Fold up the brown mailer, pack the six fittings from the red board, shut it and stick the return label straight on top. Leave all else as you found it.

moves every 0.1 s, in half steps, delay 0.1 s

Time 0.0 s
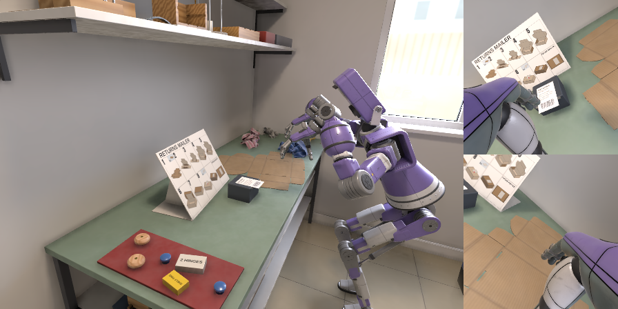C520 R595603604500600500403500524096t515488623i521606624m504606625r487607622e634588664 L573598515500600500597500476096t515512623i521394624m504394625r487393622e614606462

hold
R500496500 L500496500
R502484500e502486500 L500484500e502484500
R502470500e504472499 L502472500e506470499
R500458500e505462497 L502458500500500502500e508458498
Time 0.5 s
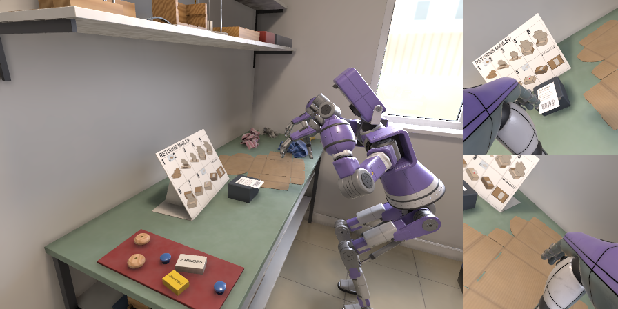C520 R595600604500600500403500524096t515488623i521606624m504606625r487607622e634587664 L573596514500600500597500476096t515512623i521394624m504394625r487393622e614604462

R500452500e505458495 L500450500e502452502
R500442500500500502500e503452493 L500440500e497446507
R500448500e505454495 L500446500e499450504
R500452500e505456497 L500452500e502454502
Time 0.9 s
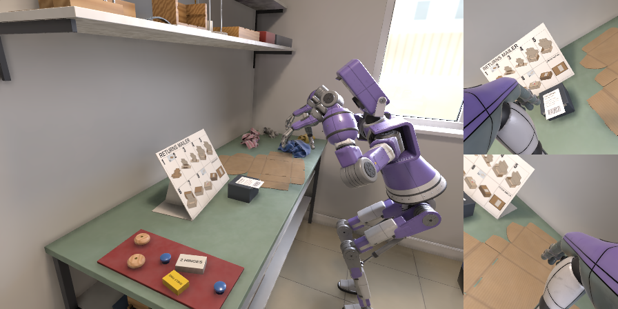C520 R595588604499600500403499524096t515488623i521606624m504606625r487607622e636575663 L573583514499600500597501476096t515512623i521394624m504394625r487393622e614592463

R500456500e505460497 L500458500e504456501
R500454500e503458495 L500456500e504456501
R500454500e505458497 L500454500e502454502
R500458500e505460497 L500458500e504458501
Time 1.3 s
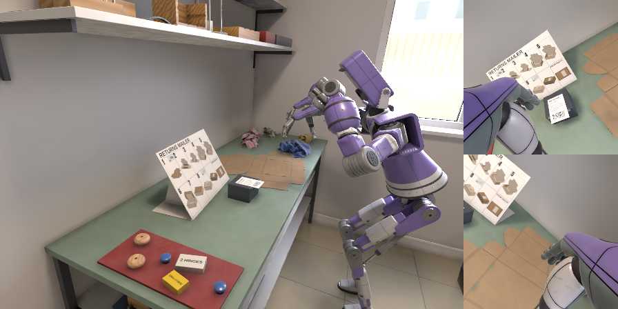C520 R595578604499600500403499524096t515488623i521606624m504606625r487607622e637566662 L573574514499600500597501476096t515512623i521394624m504394625r487393622e615582463

R500456500e505460497 L500456500e504456501
R500456500e505460495 L500456500e504456501
R500460500e505466495 L500460500e504458501
R498468500e507470496 L498468500e508464498
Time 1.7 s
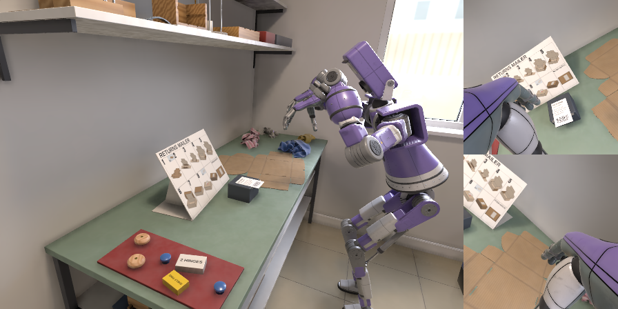C520 R595568604499600500403499524096t515488623i521606624m504606625r487607622e638558661 L573564514499600500597501476096t515512623i521394624m504394625r487393622e616573464

R498484500500500498500e508478500 L498484500e511474496
R498498500 L498496500500500498500
L500502500
hold
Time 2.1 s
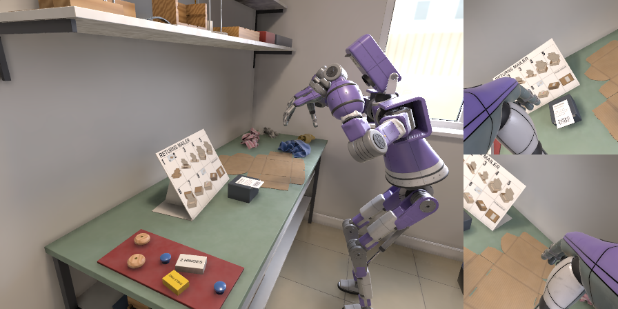C520 R594567604500600500403500524096t515488623i521606624m504606625r487607622e639556661 L573563514501600500597499476096t515512623i521394624m504394625r487393622e617570463

hold
hold
E499502
E495510
E491518
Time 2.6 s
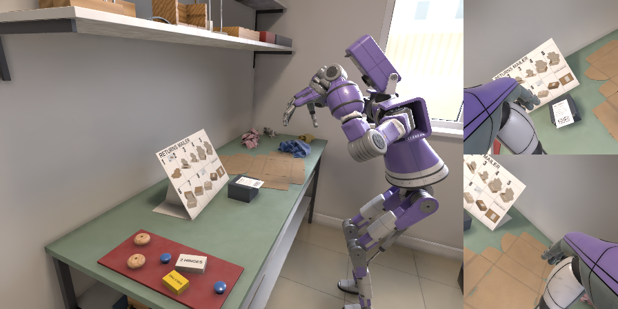C520 R594567604500600500403500524096t515488623i521606624m504606625r487607622e639555661 L573563514500600500597500476096t515512623i521394624m504394625r487393622e617569463

E491519
hold
hold
hold
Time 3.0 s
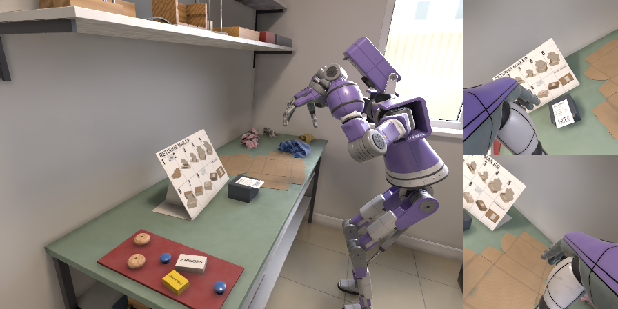C520 R594567604500600500403500524096t515488623i521606624m504606625r487607622e639555661 L573562514500600500597500476096t515512623i521394624m504394625r487393622e617569463

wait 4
Lm500503500
Li498500500m500520498r500513502
Li496500500m500547483r500540494
Li495500500m502556459r502561468
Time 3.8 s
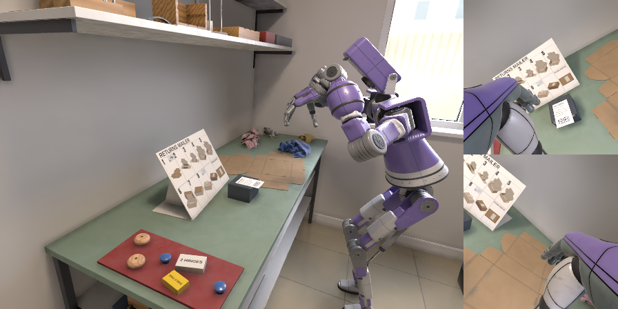C520 R594567604500600500403500524096t515488623i521606624m504606625r487607622e639555661 L573562514500600500597500476091t515512623i519394624m504417622r487410623e617569463

Lm502539454r503551450
Li498500500m502515467r503524453
Lr501505474
Lr500500491
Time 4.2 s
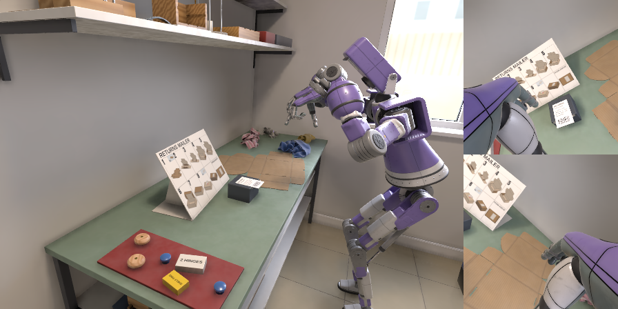C520 R594567604500600500403500524096t515488623i521606624m504606625r487607622e639555661 L573562514500600500597500476072t515512623i516395624m506456575r490460569e617569463

Lr500500497
Rm500497500
Ri498500500m500480498r500487501
Ri496500500m501453483r500460494
Ri495500500m502444459r502439468
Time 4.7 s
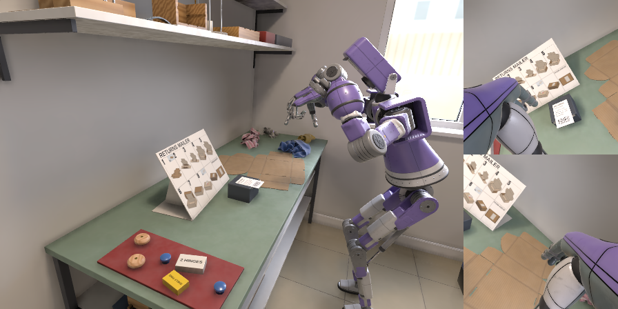C520 R594567604500600500403500524096t515488623i521606624m504600625r487604622e639555661 L573562514500600500597500476072t515512623i516394624m506456575r490460566e617569463

Rm502461454r503449451
Ri498500500m501485467r503476453
hold
Rm500499496
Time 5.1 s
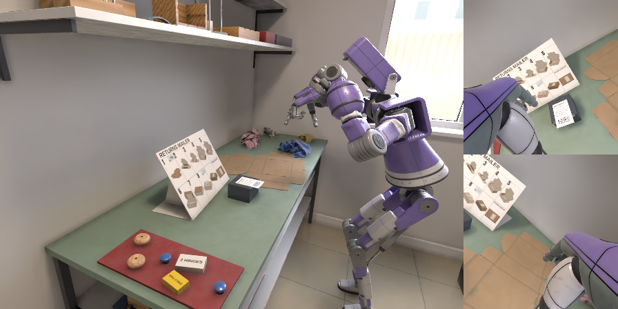C520 R594567604500600500403500524071t515488623i516604624m506544576r490540571e639555661 L573562514500600500597500476072t515512623i516394624m506456575r490460566e617569463

R502502500r500500497 L500500502
R514530497499502502500e512502514 L501516522500510500500e507498494
R531568490497504503500e528502530 L504538550500526500500e515494484
R542592487497506503500e535498534 L506550566500534500500e514490482
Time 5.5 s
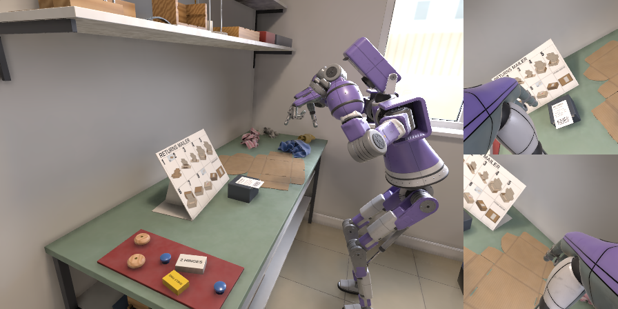C520 R596571604499600500403499525072t515488623i516606624m506543574r490540566e641556664 L573565518500600500596500471072t515512623i515394624m506456575r490460566e619569462

R544598487495506503500e532496529 L507552570500536500500e505502495
R542598485496508499500e519494518 L507552568502536501500
R542600485498510490500e503506503 L506556573502536500500
R540598486499510482500e489520490 L505554571502536500500
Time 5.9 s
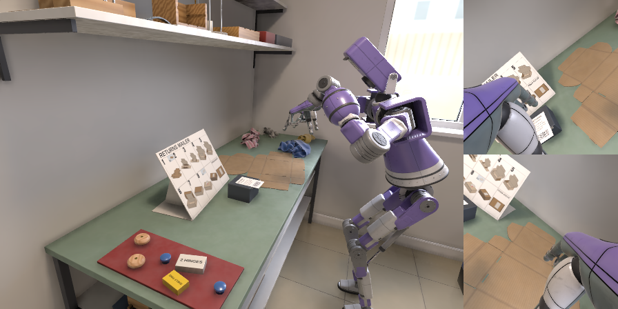C520 R606593601499600497405499530072t515488623i516606624m506543574r490540566e645556668 L574576533500600500585500447072t515512623i515394624m506456575r490460566e617572464

R539598484503512479500e477520481 L505554571502536500500
R541598483506512482500e470522470 L507556568500536500500
R539594484509514487500e467520465 L506552566500536502500
R541596483511514493500e462514454 L507550568502536501500e485542545
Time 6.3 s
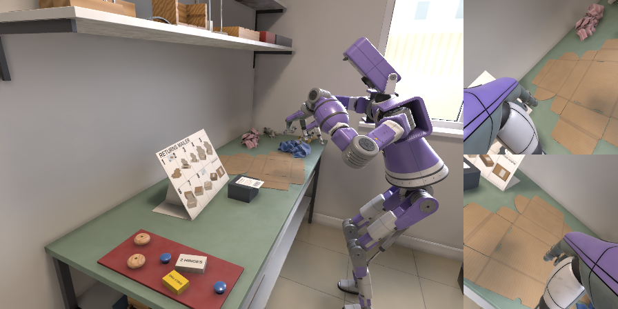C520 R615613597511599499408511539072t515488623i516606624m506543574r490540566e640560662 L576588548500600499567499426072t515512623i515394624m506456575r490460566e614579471

R543598483513514501500e452508440 L506554573502536500500e484544549
R531566490509510504500e463504452 L505554569500534500500
R512524497 L507552568500534502500
R502504500 L507552570500534500500
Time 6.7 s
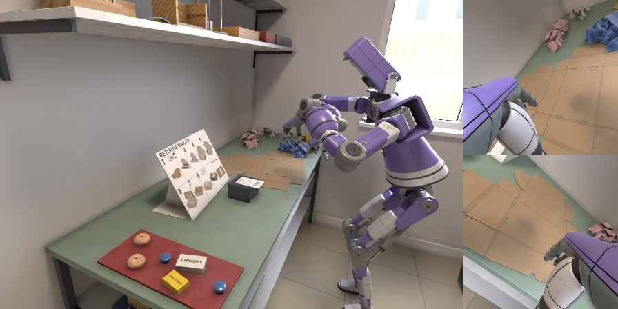C520 R622630595512599506412508547072t515488623i516606624m506543574r490540566e632562653 L577599563500600500545500411072t515512623i515394624m506456575r490460566e610587482

L507552570500536500500
L505554571502536500500
L507554568502534501500
L507554570502536501500
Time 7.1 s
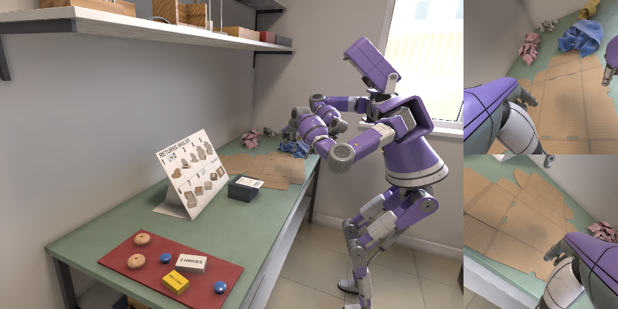C520 R622630595512599506412508547072t515488623i516606624m506543574r490540566e632562653 L578611578501600500520500402072t515512623i515394624m506456575r490460566e608593494

L507552570500536500500
L505552571500536500500
L505552569500534502500
L506536548500524502500
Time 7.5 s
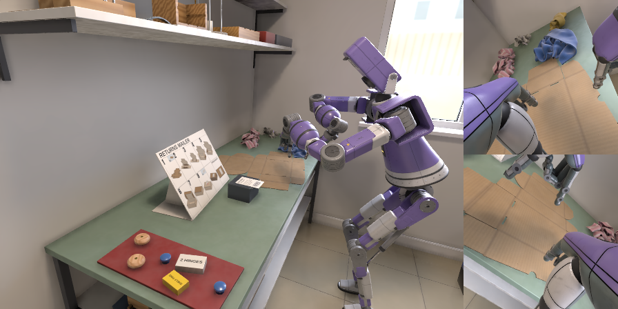C520 R622630595512599506412508547072t515488623i516606624m506543574r490540566e632562653 L579622593501600500494500400072t515512623i515394624m506456575r490460566e606596508

L503516522
hold
L500500498502500500500
hold
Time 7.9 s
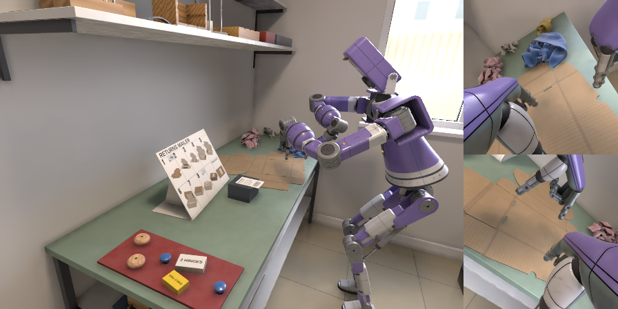C520 R622630595512599506412508547072t515488623i516606624m506543574r490540566e632562653 L580626598500600500486500401072t515512623i515394624m506456575r490460566e606596511

hold
hold
B506501497
B520502490
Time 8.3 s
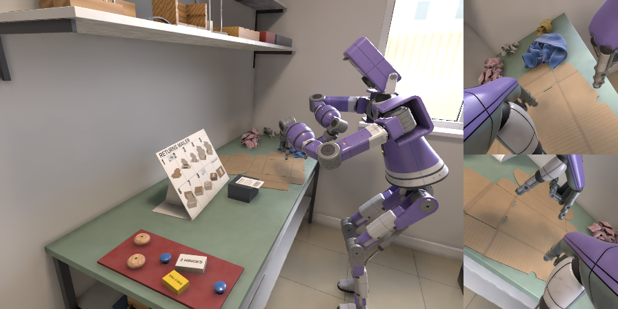C520 R622630595512599505412508548072t515488623i516606624m506543574r490540566e632562653 L580625598500600501485501401072t515512623i515394624m506456575r490460566e605596511

B535503482
B544503477
B541503479
B529502485
